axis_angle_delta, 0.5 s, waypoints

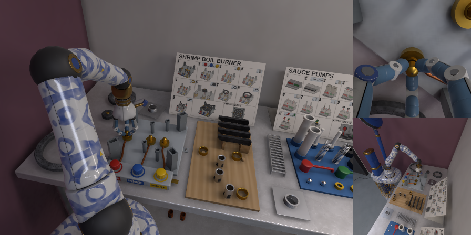R 500 130 52, 0 0 -100, -97 -26 0, 12, tips 0 -14 146, 12 7 146, -12 7 146. Base. Camera -159 -168 701, 77 11 -62, 18 -98 6

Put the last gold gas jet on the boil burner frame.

position: -0.1 0.0 1.2; rotation: 0.00 0.00 1.00 43.8; gripper: 1.9; thumb: 0.0 -0.4 0.0; index: 0.3 0.2 0.0; middle: -0.4 0.2 0.0
base: 0.0 0.0 0.0
